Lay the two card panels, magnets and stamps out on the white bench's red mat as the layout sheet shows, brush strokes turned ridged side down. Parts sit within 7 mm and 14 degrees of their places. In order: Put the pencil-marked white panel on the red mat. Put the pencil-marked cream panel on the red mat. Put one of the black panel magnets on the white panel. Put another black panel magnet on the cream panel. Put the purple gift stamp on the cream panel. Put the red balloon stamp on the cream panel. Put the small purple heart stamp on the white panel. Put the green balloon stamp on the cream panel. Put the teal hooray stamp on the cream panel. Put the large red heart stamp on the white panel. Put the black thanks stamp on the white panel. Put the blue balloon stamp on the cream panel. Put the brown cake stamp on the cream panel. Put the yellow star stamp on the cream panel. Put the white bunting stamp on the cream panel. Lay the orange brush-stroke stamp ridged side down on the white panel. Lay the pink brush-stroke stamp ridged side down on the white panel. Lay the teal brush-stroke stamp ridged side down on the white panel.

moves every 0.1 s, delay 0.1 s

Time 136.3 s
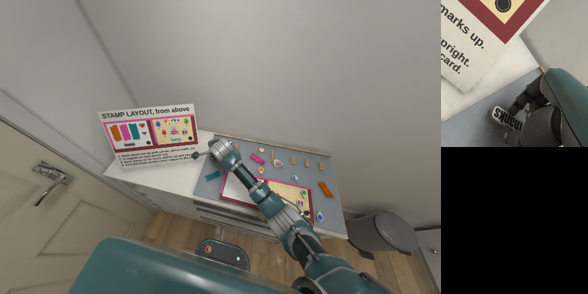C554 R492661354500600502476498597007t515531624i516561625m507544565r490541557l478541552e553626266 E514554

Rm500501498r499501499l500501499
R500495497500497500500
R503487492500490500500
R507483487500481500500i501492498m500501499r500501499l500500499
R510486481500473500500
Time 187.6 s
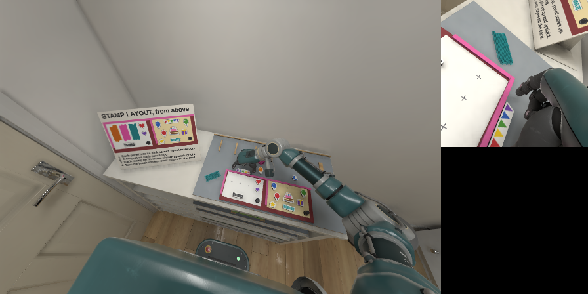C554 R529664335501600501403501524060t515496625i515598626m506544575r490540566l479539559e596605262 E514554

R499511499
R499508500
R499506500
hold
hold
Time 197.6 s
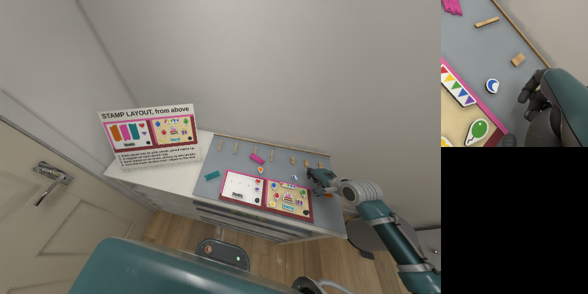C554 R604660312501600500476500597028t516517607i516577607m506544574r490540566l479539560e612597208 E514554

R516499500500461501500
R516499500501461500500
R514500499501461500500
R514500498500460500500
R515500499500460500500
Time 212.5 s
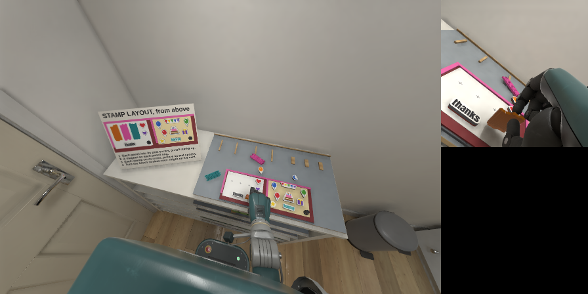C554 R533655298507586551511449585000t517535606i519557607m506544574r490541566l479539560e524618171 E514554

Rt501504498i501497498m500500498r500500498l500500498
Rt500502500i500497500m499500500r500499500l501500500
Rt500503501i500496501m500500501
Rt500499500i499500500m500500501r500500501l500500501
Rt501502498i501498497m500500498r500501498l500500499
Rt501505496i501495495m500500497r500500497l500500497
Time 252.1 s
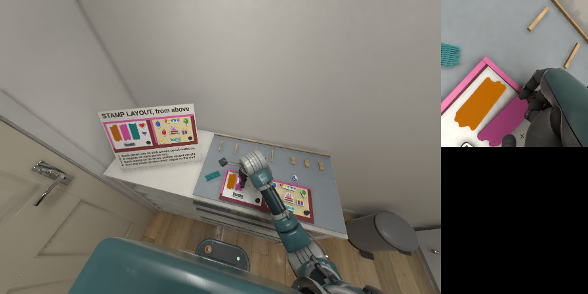C554 R525662320495594467514533593030t516516607i516578609m507544574r490540566l478539559e563633243 E514554

Rt500491513i500507512
Rt500494509
Ri500502503
Rt499500501
R499499500t500500501
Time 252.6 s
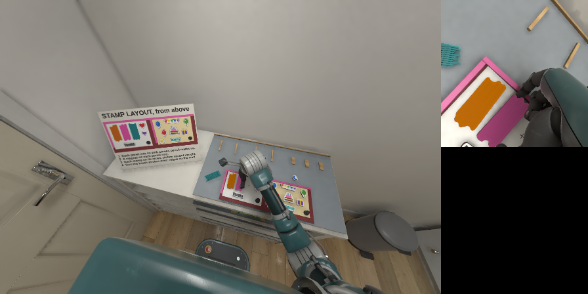C554 R525662320495594467514533593043t515507620i515587621m507544574r490540566l478539559e563633243 E514554

R499498502t500499501
R500497505
R500498508t500499500
R500498510
R500496509
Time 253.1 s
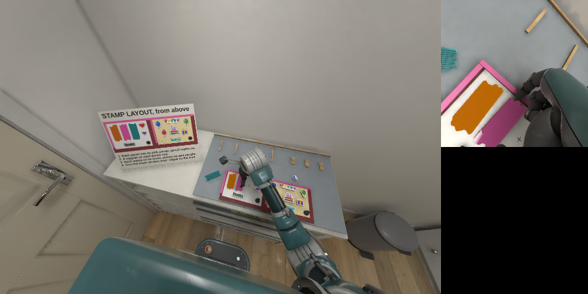C554 R525661323495594467514533593044t515506621i515588621m507544574r490540566l478539559e563633246 E514554

R497494507501499500500
R487495504504494500500e506496508
R474497503507489499500e509495508
R460500503512482499500e503497505
R448503505515477501500e495500502
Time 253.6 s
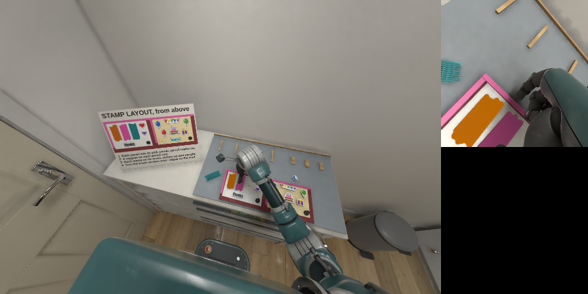C554 R519659327499596474503526596044t515506621i515588621m507544574r490540566l478539559e564631250 E514554

R443505505516475502500
R446508505515476503500
R457513503512480504500
R470515502509486504500
R484510501505493502500
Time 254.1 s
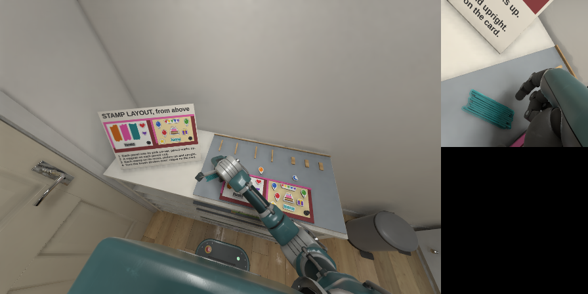C554 R494664330502600499464502593044t515506621i515588621m507544574r490540566l478539559e561632250 E514554

R494504500502497501500
hold
hold
hold
hold
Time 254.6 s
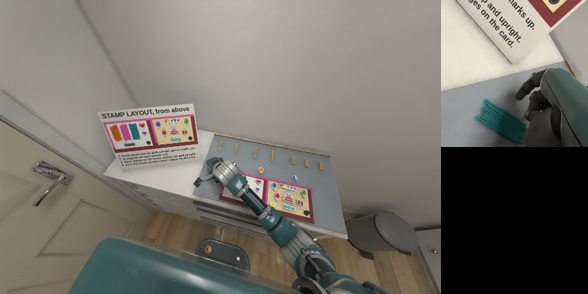C554 R492666331500600502460499592044t515506621i515588621m507544574r490540566l478539559e560632249 E514554

hold
R499499498
hold
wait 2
R499502500500501500500t500502497i500497495
R499505500t500507490i501491487
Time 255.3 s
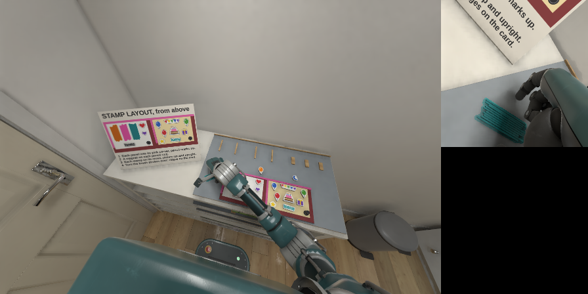C554 R492666331500600502460499592043t515507620i515586620m507544574r490540566l478539559e560632249 E514554

R499508499t501510491i501493495
R499510499t500505498i500497501m500500498r500501498l501500499
R499511499t500501496i500498496m500500501r500501500l501500500
R498510499t500501494i500498493r500500501
R498507499r500500501
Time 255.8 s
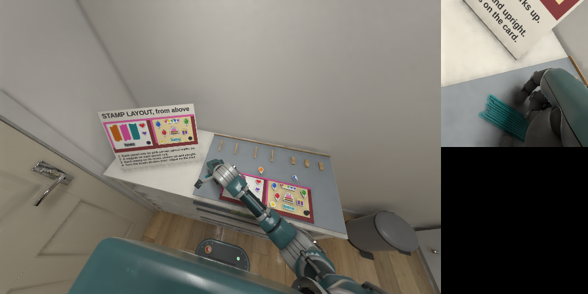C554 R492671331500600502461499592030t516515610i516577609m507544574r490541566l479539559e560633248 E514554

R499504500t500499500i500501500
R499502500t501504499i501496499m500500498r500500498l500500499
Rt500501499i500499499m499500500r500499500l500499500
Rt500501500i500500499
Rt500503499i500498499m500500498r500500498l500500498
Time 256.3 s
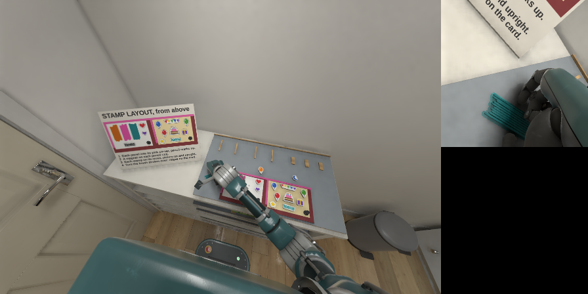C554 R491672331500600501461499592028t516517607i516576607m506544574r490540566l479539559e560633248 E514554

Rt500502500i500499500
Rm501500497r500500497
R499502499t500498501i500503501m500500502r500500502l500500502
Rt500497501r500500502l500500502
Rt499497501i499503501
Rt499496500i499503501r500500501l500500501
hold
Rt501502500i500498501
R500502499t502509500i501492501
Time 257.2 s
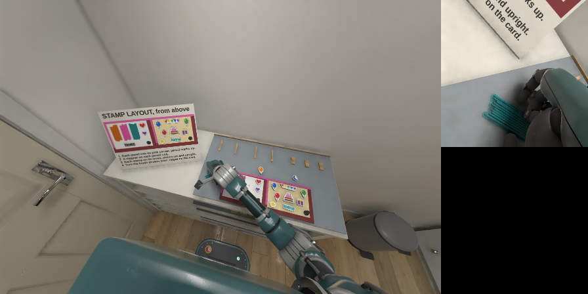C554 R491672331500600502461498592028t515518607i516577607m506544574r490540566l478539560e560633248 E514554

Rt502511500i501488501
Rt501505500i500497500
Rt500499499i500500499m500500499r500501499l500500499
Rt500500499i500499499m500500497r500500497l501500497
Rt500501499i500497499
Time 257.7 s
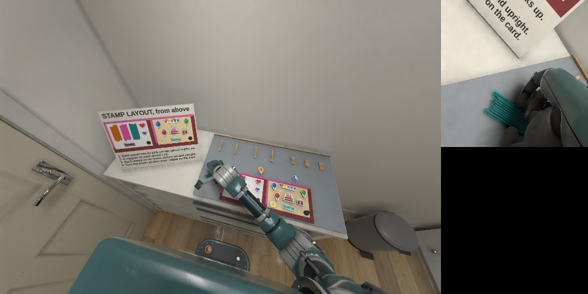C554 R491672331500600502461498592017t517525606i517570607m506544572r490540564l479539558e560633248 E514554

Rm500500497r500500497l501501497
R499500499t500503500i500496500m500500497r500500497l500500498
R499498499m500500497r500500497l500500498
R499495499m500500497r500500497l500500498
R499492499t501504499m500500497l500501498
R499490499i501496499m500500497r500501498l500501498
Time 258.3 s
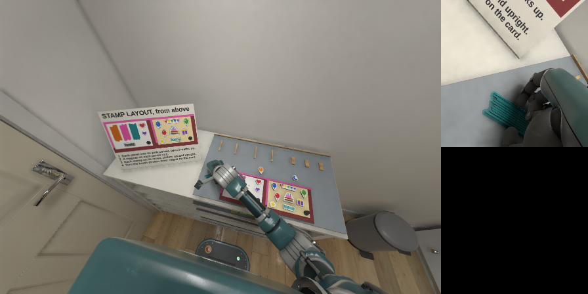C554 R491670331500600502461499592016t517525607i517569608m506544567r490540559l479540554e560633248 E514554

R499488499
R499488500
R499491500m500501499r499501499l500501499
hold
hold
